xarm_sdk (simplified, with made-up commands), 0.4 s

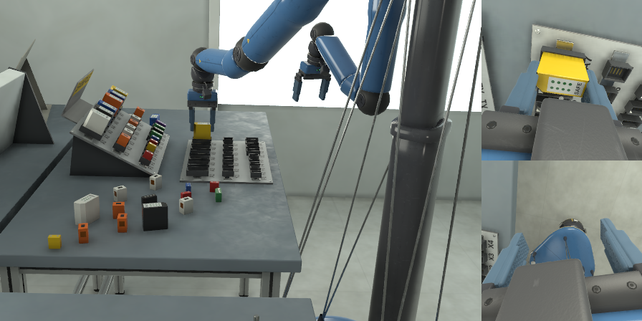R 362 -383 143, 18 -10 -98, -57 -82 -2, 94. L 597 -82 58, 0 0 -100, -83 -55 0, 55. Base. Camera -440 1363 588, 49 -80 -34, -85 -53 4
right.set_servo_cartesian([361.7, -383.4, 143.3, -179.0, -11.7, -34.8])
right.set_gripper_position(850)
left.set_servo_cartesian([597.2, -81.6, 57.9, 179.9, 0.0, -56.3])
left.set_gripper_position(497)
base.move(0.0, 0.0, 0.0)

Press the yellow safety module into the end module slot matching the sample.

right.set_servo_cartesian([363.6, -383.7, 142.9, -179.0, -11.6, -34.8])
left.set_servo_cartesian([597.5, -81.7, 57.5, 179.9, 0.0, -56.3])
left.set_gripper_position(627)
base.move(0.2, -0.1, 0.0)
